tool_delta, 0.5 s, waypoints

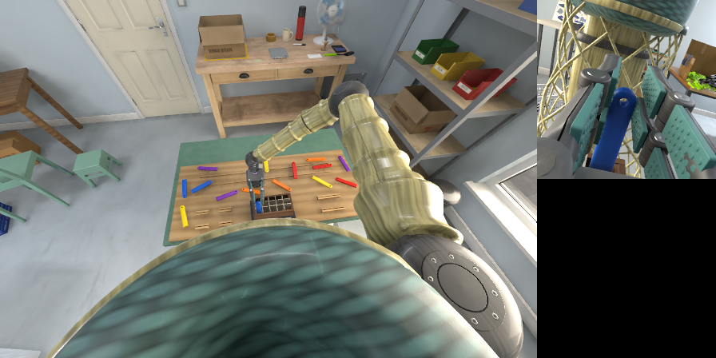R -45 672 341, 12 -8 -99, -99 0 -12, 21. Base. Head -15 57. Camera 846, 0 83 55, 100 0 0

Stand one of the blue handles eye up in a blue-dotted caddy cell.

R465499497500499500479 B500500500
